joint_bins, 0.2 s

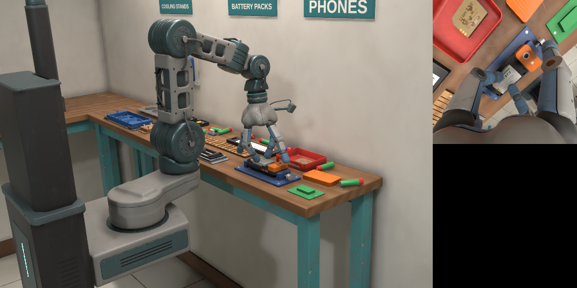R joints -15 12 -6 125 14 61 172, 490 12 857, -2 -12 -99, -100 1 2, 20, tips 0 -17 157, 100 0 155, 0 22 158, -109 0 150. Torso joints 449. Camera -434 -1061 1347, 55 78 -30, 81 -59 -5

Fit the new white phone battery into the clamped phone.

128 128 127 127 128 129 128 8 128 125 130 129 128 127 128 131 131 126 128 127 128
